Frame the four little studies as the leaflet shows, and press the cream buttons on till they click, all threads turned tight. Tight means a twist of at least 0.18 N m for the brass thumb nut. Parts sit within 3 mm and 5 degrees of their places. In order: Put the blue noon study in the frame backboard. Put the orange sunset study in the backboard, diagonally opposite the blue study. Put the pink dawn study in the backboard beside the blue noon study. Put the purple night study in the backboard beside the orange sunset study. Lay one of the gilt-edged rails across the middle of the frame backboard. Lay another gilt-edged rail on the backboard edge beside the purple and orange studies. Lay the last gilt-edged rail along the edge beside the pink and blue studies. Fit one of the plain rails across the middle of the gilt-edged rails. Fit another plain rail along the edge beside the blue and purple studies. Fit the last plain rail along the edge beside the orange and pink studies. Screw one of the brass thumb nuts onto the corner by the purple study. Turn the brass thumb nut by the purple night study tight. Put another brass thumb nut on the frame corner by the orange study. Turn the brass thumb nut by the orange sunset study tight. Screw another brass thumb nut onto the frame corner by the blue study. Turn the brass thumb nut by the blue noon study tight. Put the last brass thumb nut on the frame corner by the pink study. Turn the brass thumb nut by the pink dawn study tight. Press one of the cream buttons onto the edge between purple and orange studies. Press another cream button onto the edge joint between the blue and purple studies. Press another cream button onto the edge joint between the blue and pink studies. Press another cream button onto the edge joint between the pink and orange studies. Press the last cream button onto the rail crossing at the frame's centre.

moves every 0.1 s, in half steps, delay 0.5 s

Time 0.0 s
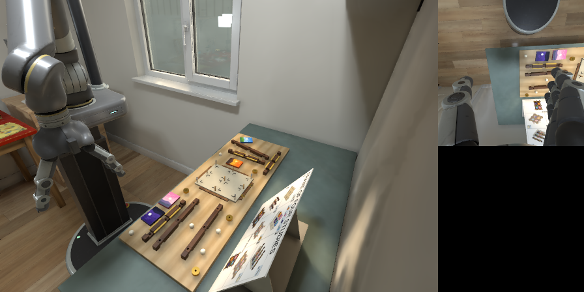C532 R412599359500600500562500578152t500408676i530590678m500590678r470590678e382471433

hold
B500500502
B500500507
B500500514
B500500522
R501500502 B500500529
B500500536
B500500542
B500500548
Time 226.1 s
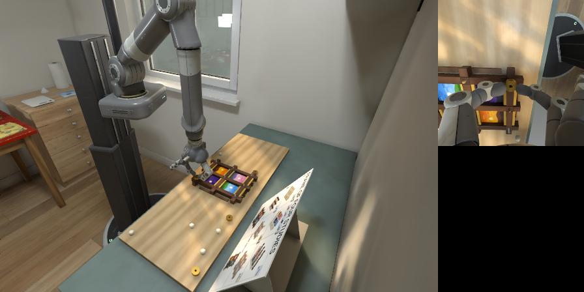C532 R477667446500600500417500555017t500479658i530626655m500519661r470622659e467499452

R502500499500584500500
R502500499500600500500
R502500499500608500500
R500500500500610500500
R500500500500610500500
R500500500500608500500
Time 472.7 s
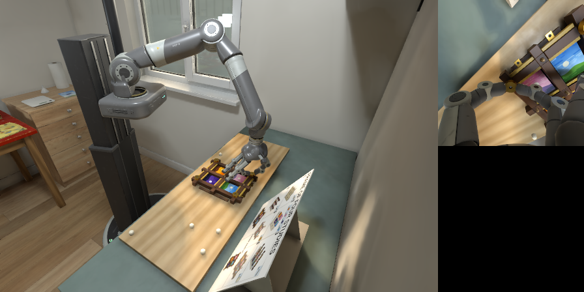C532 R540667452500600500402500482018t500478658i530626655m500519660r470626656e494528504

R500506503501534502500
R500506503500538500500
R501504504500534500500
R501504504500522500500
hold
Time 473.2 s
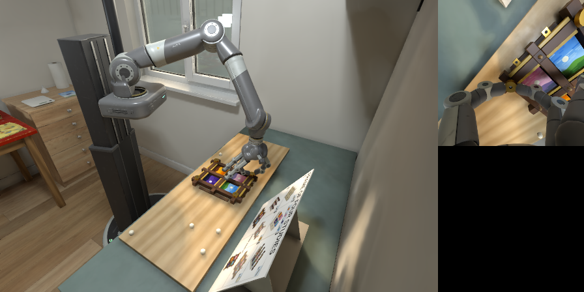C532 R540667452500600500401500487018t500478658i530626655m500519660r470626656e495529506

hold
R500504503500522500500
R500504503500546500500
R501506504501566502500
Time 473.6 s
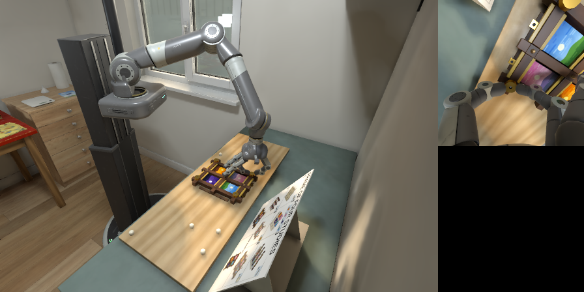C532 R540667452500600500401500512017t500478658i530626655m500519660r470626656e495531508

R501506502501580502500
R501504502500586500500
R503504503500584500500
R504504505500572500500
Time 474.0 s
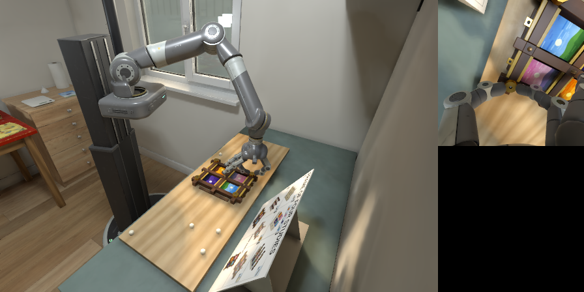C532 R540667452500600500403500522017t500478658i530626655m500519660r470626656e495532510

R508504506502558499500
R512504505502534499500
hold
hold
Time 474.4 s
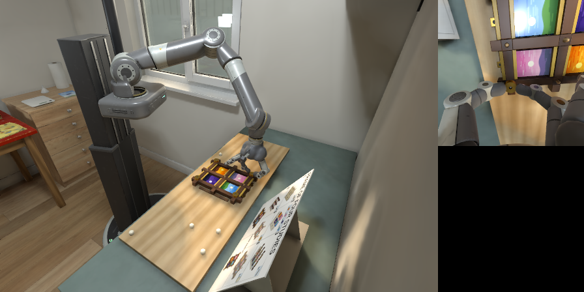C532 R540667452500600500429500570018t500478658i530626655m500519660r470626656e495537515

R515504505t500511493m500480489
Rt500504498m500493497
Rt500499500m500501500
Rt500498500m500502500
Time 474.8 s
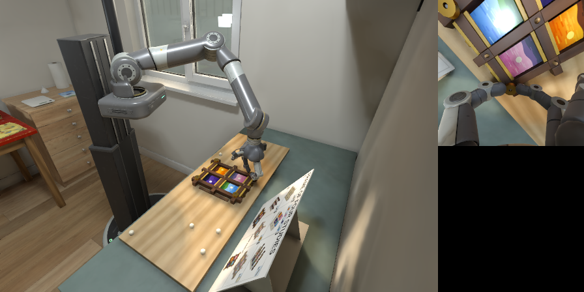C532 R538668452500600501464500593017t500479658i530626655m500519660r470626656e495541519

Rt500497500m500503500
R499502498498500501500
Rt500498500
hold
Ri500499501r500499501
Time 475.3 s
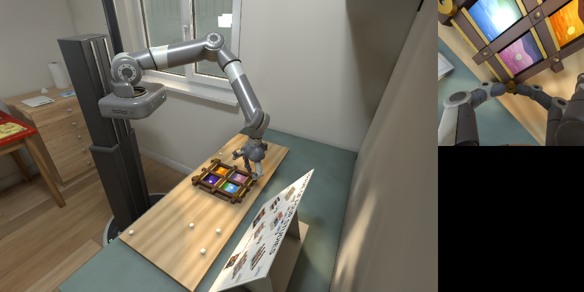C532 R540668453501600501464500593018t500478658i530626655m500519660r470626656e495541519

Rt500501500m500499500
hold
Ri500499501r500499501
R500490500
R498476501
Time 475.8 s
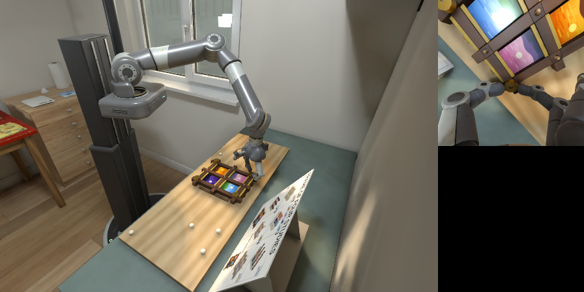C532 R540668453500600500464500593023t500476658i530626655m500522660r470626656e495542519

R497460505500498500500
R491456514500494500500
R478470535500486500500
R460488557500476500500
R444498584500464500500
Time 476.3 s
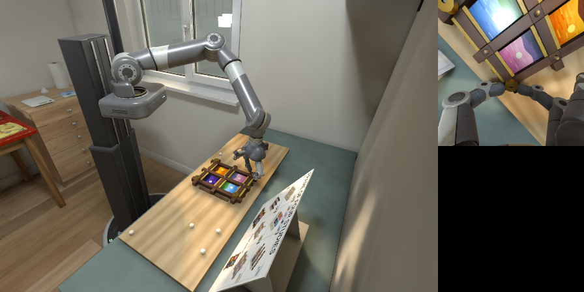C532 R540666453500600500464500593022t500477658i530625657m500521660r470625657e495541520

R430500602500456503500
R422500611500452503500
R420504615501452502500
R422508614500452500500
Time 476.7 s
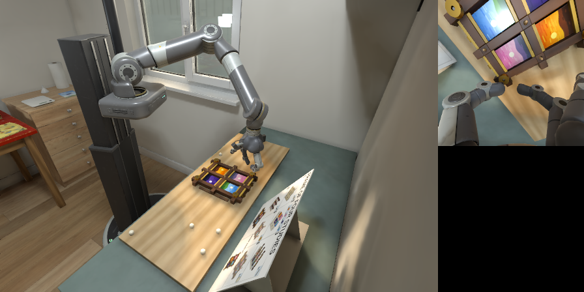C532 R537659458501600500457500590022t500477658i530625657m500521660r470625657e492533523

R427510607498454501500
R439514588500462503500
R453516565501472502500
R472514538501484502500
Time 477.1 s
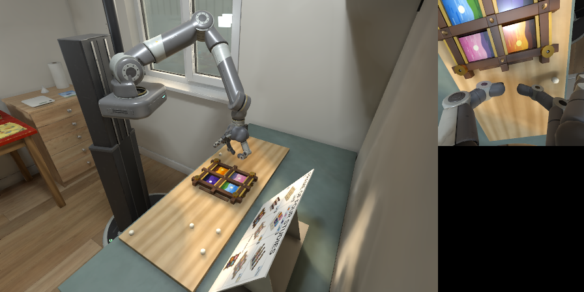C532 R521659481501600500429500571022t500477658i530625657m500521660r470625657e482522536

R486512518501492502500
R497508505
R500504500
hold
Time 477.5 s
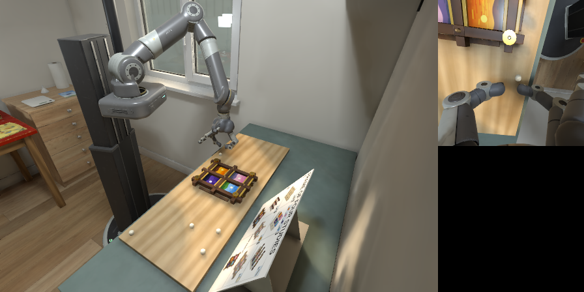C532 R506662502500600499411501545022t500477658i530625657m500521660r470625657e469514547

R500500500
hold
hold
R502504499
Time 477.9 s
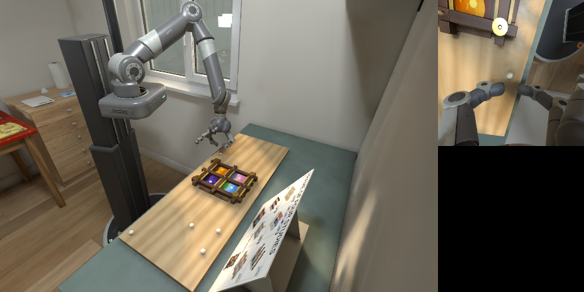C532 R503664506500600500408500540022t500477658i530625657m500521660r470625657e467513549

R503512497
R503526497
R502536499
R499542498
R500540500
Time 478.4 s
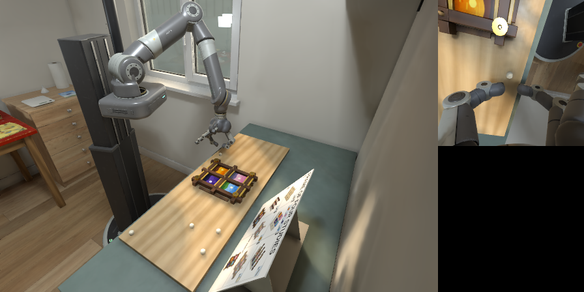C532 R503664506500600500408500540022t500477658i530625657m500521660r470625657e468514549

R500528500
R500516500
R500506500
hold
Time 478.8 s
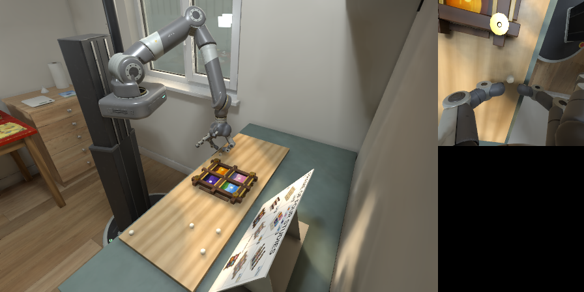C532 R504670505500600500408500540021t500477658i530625657m500521660r470625657e471518549

hold
Rt500504500m500495500
hold
Rt500504500m500495500
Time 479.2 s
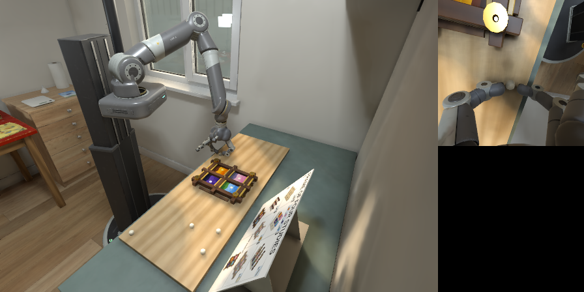C532 R504676505500600500408500540022t500477658i530625657m500521660r470625657e474523549

Rt500504500m500495500
Rm500495500
Rt500499500m500499500
Rt500501498i500498502m500495497r500499501
Ri500495504r500497502
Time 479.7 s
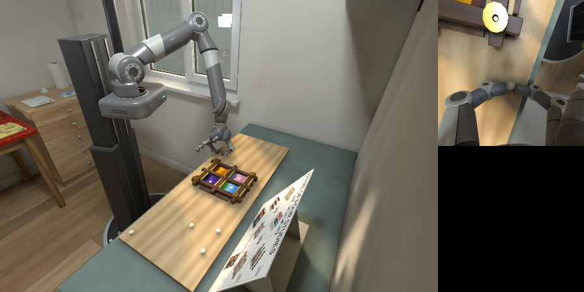C532 R504676505500600500408500540015t500480658i530625657m500517660r470625657e474523549

Rt500504499m500495498r500497503
Rt500504499i500496503r500497502
Ri500496503m500495498r500495504
Rt500505498i500495504m500493497r500495504
Ri500495504r500494504
